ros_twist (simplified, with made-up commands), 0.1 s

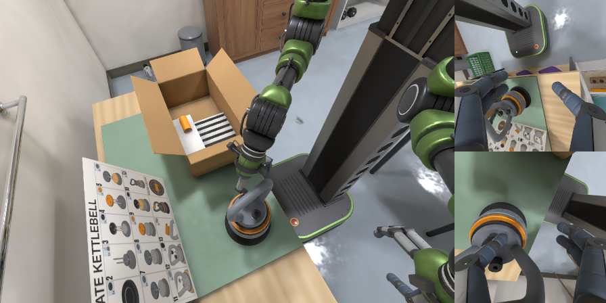R 411 80 171, -14 -1 -99, -90 -42 13, 78, tips 0 -45 146, 12 50 146, -12 50 146. L 264 391 263, -15 -40 -90, 30 85 -43, 70, tips 0 44 145, 12 -43 147, -12 -43 147. Base. Camera 575 333 776, -18 -52 -83, -92 40 -5

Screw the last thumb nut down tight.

right_twist: {linear: {x: -0.022, y: 0.009, z: -0.002}, angular: {x: 0.19, y: 0.05, z: 0.01}}
right_gripper: {position: 0.084}
right_thumb: {thumb_x: 0.000, thumb_y: -0.011, thumb_z: 0.000}
right_index: {index_x: 0.000, index_y: 0.000, index_z: 0.000}
right_middle: {middle_x: 0.000, middle_y: 0.000, middle_z: 0.000}
left_twist: {linear: {x: 0.000, y: 0.000, z: 0.000}, angular: {x: 0.00, y: 0.00, z: 0.00}}
left_gripper: {position: 0.070}
left_thumb: {thumb_x: 0.000, thumb_y: 0.000, thumb_z: 0.000}
left_index: {index_x: 0.000, index_y: 0.000, index_z: 0.000}
left_middle: {middle_x: 0.000, middle_y: 0.000, middle_z: 0.000}
cmd_vel: {linear: {x: 0.000, y: 0.000}, angular: {z: 0.00}}
